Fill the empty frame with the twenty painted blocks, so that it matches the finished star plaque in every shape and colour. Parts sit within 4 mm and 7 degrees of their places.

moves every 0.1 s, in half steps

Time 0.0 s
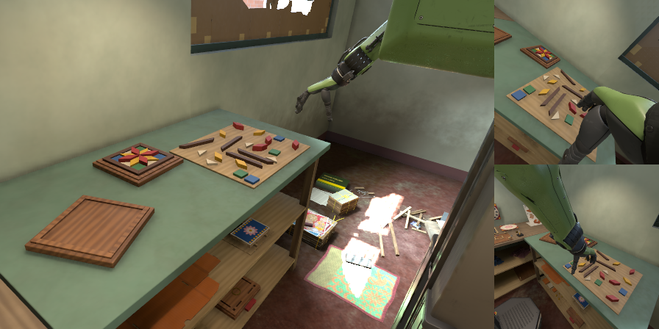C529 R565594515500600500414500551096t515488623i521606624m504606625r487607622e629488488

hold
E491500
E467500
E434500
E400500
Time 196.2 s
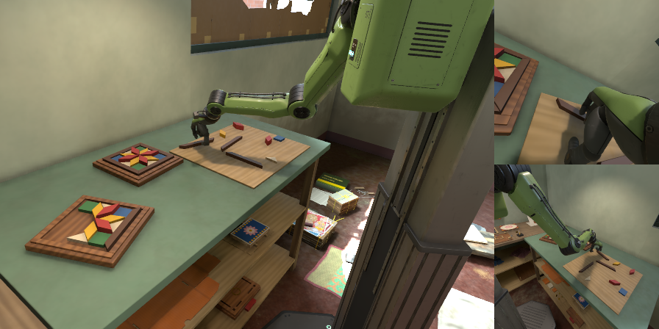C529 R468638537500600502448498585030t516516607i516577608m506544575r490540566e550578496

B500500414
B500500416
B500500420
B500500424
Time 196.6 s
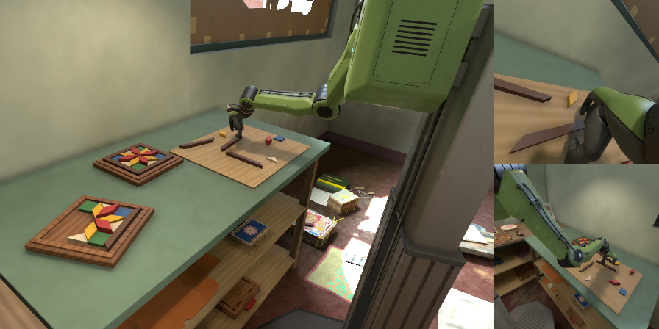C529 R497638559500600502466498594030t516516607i516577608m506544575r490540566e572578502

B500500429
B500500434
B500500440
R498498500 B500500446
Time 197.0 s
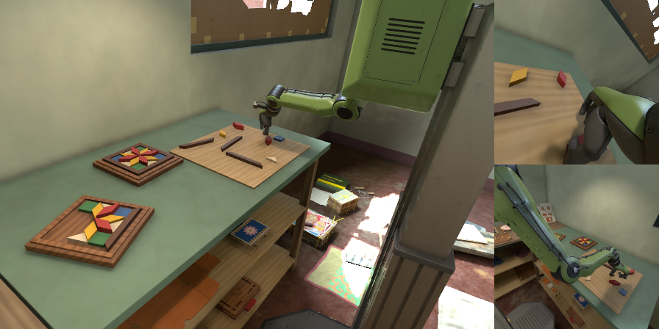C529 R528638573501600502485498599030t516516607i516577608m506544575r490540566e590578504

B500500452
B500500460
B500500467
R498500500500498500500 B500500475
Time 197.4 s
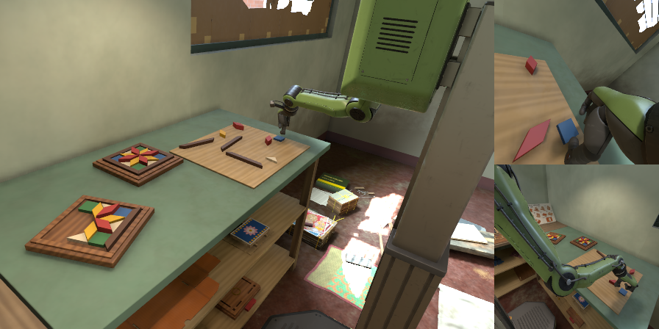C529 R549638580501600502498498600030t516516607i516577608m506544575r490540566e601578502

B500500482
B500500490
R498498498
hold
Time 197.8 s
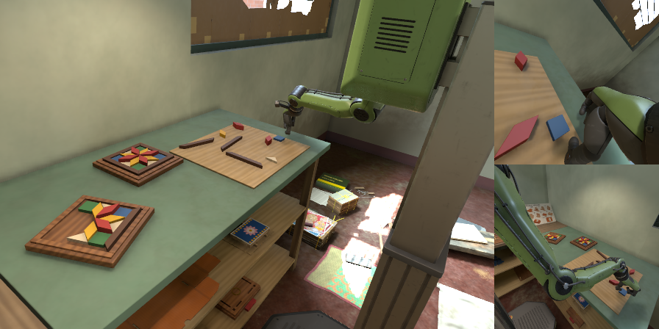C529 R553638580501600502500498600030t516516607i516577608m506544575r490540566e605578502

hold
hold
hold
B500500505
B500500516
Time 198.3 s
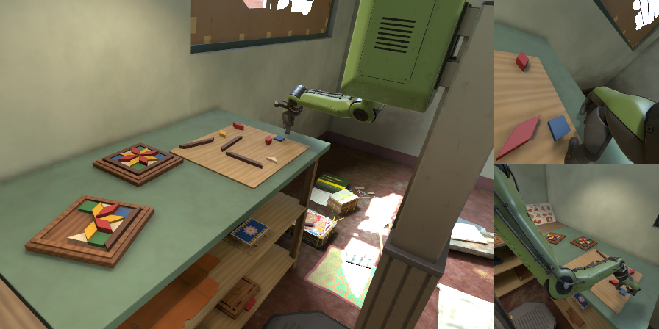C529 R552638580501600502499498600030t516516607i516577608m506544575r490540566e604578502

B500500530
R496500498 B500500543
B500500553
B500500563
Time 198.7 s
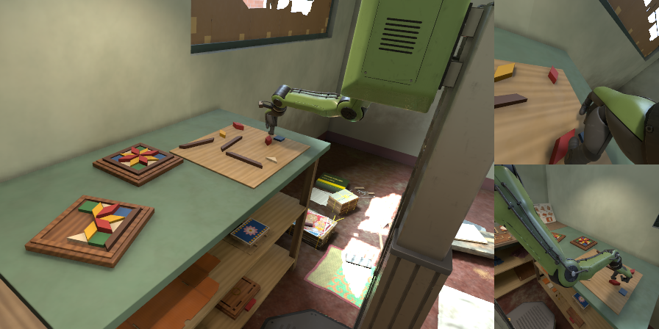C529 R530638574501600502486498599030t516516607i516577608m506544575r490540566e594579503

R498498500 B500500571
B500500577
B500500580
R498500498 B500500582
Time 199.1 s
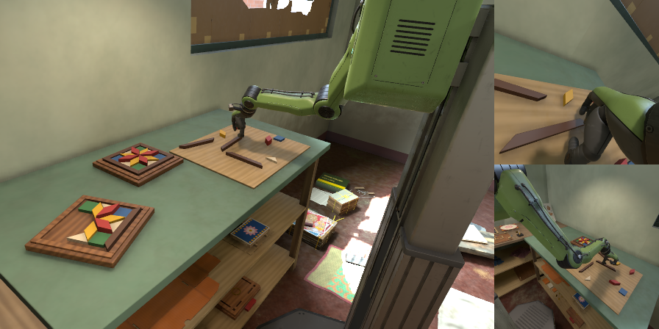C529 R495638558500600502465498594030t516516607i516577608m506544575r490540566e573578503

B500500582
B500500579
B500500574
B500500567
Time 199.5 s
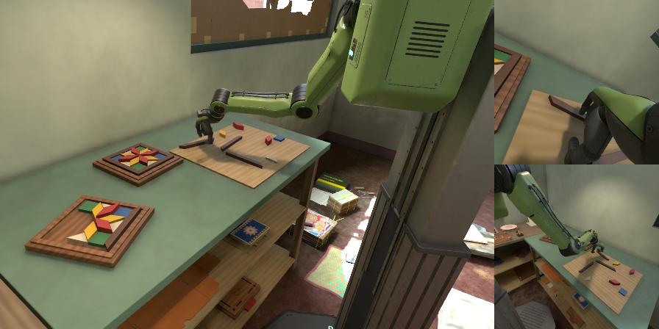C529 R465638534500600502445498584030t516516607i516577608m506544575r490540566e552578497

R502500501 B500500557
B500500547
B500500535
R502500501 B500500522
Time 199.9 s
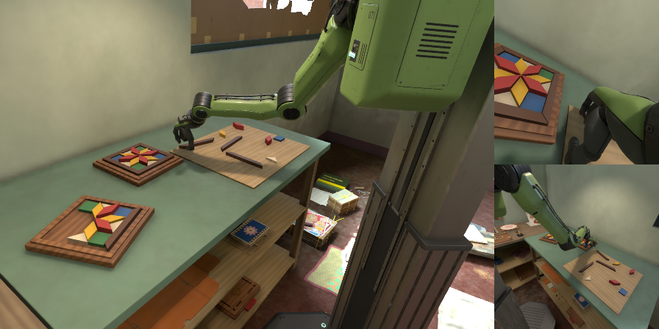C529 R450638518500600502435498576030t516516607i516577608m506544575r490540566e541578492

B500500509
R503500502
R502500501
hold
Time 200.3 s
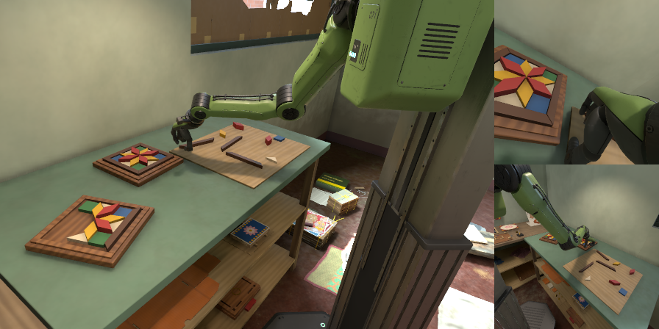C529 R450638517500600502435498576030t516516607i516577608m506544575r490540566e540578491

hold
R526496519507498504500
R555494541512494510500
R588494563516490513500
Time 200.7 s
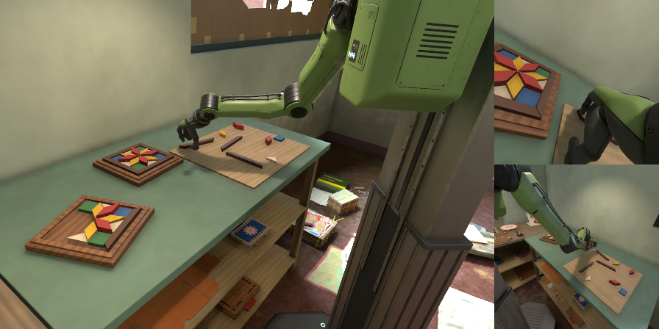C529 R454637522497600506433493574030t516516607i516577608m506544575r490540566e546578496

R605494574514486514500
R615496581513480513500
R614498582507476507500
R613500579502476501500
